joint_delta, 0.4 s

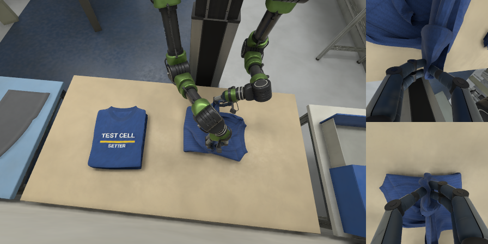R joints -27 18 98 30 -90 119, 537 62 158, 16 -3 -99, 3 -100 4, 2, tips 0 -8 143, 12 11 146, -12 11 145. L joints -1 -19 131 63 -101 122, 303 71 159, -16 -36 -92, 15 -93 34, 1, tips 0 9 143, 12 -9 145, -12 -9 145. Torso joints 673. Base. Camera 770 -64 942, -39 -4 -92, -13 99 1

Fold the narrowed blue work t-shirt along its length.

R439547349446584513498t500512494i500489495m500488495 L589499419474450378499t500487494i500510496m500510496 B500500500
